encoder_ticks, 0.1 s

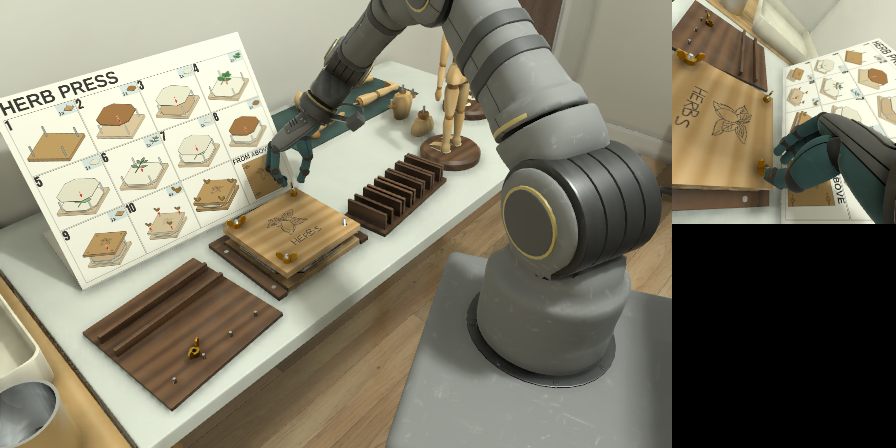R joints 45 49 0 82 48 53 -111, 475 -266 79, 0 0 -100, 82 57 0, 16, tips 13 25 105, 17 55 105, 4 53 105. Torso joints 578. Base. Camera 112 434 586, 30 -73 -61, -93 -36 -2
2559,2605,2045,2981,2594,2654,784,16,13,25,105,17,55,105,4,53,105,578,0,0,2048

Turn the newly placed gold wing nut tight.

2558,2576,2051,3054,2650,2557,815,10,13,32,103,17,51,105,4,51,105,578,0,0,2048
